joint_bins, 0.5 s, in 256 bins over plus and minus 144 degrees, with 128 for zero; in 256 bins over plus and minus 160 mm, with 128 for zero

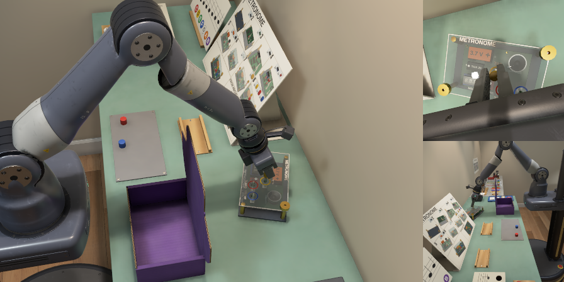R joints -5 54 83 2 21 -2, 631 58 91, 38 5 -92, 10 -99 -1, 14. Torso joints 566. Base. Camera 290 -728 1054, 16 68 -71, 98 -21 3

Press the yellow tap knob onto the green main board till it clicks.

128 130 128 127 126 129 0 128 128 128 128
